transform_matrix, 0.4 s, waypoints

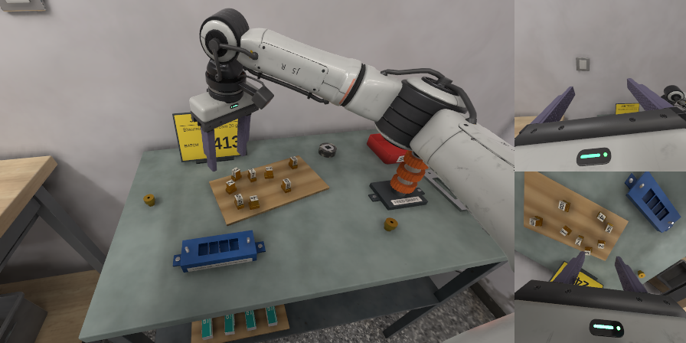R 569 -105 125, 15 4 -99, -36 93 -2, 74. L 480 262 462, 94 -32 -7, -30 -93 22, 128. Base. Head -20 41. Camera 149 -29 451, 70 -26 -66, -34 -94 0
right matrix: -0.921 -0.359 0.150 0.569 -0.357 0.933 0.041 -0.105 -0.155 -0.016 -0.988 0.125; gripper: 0.074
left matrix: 0.137 -0.299 0.944 0.480 0.191 -0.927 -0.322 0.262 0.972 0.225 -0.070 0.462; gripper: 0.128
base: 0.000 0.000 0.000
head: -0.348 0.723

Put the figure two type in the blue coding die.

right matrix: -0.933 -0.361 0.012 0.569 -0.360 0.933 0.008 -0.105 -0.014 0.003 -1.000 0.067; gripper: 0.028
left matrix: 0.137 -0.300 0.944 0.480 0.191 -0.927 -0.323 0.263 0.972 0.225 -0.070 0.461
head: -0.347 0.723
